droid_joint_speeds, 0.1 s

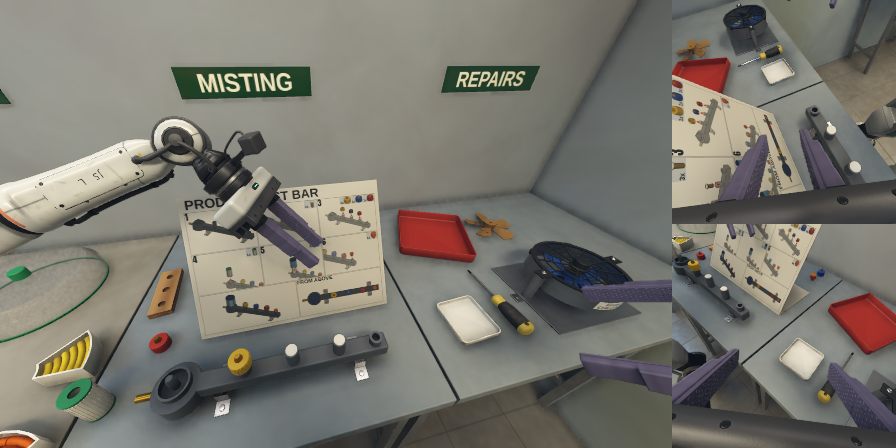R joints 15 57 18 118 101 -95 150, 411 -279 206, 33 65 -69, 89 -46 0, 128. L joints 81 64 -66 112 -66 70 -32, 446 149 212, 13 -65 -75, -98 -20 0, 46. Torso joints 365. Base. Head 15 36. Camera 155 23 500, 78 21 -59, 26 -96 0

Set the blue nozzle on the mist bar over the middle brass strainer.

[-0.01, 0.00, 0.02, 0.02, 0.01, 0.00, 0.01, 0.00, 0.00, 0.02, 0.01, 0.02, 0.00, 0.00, 0.00, 0.64, 0.000, 0.047, 0.002, 0.59, 0.00, 0.00]
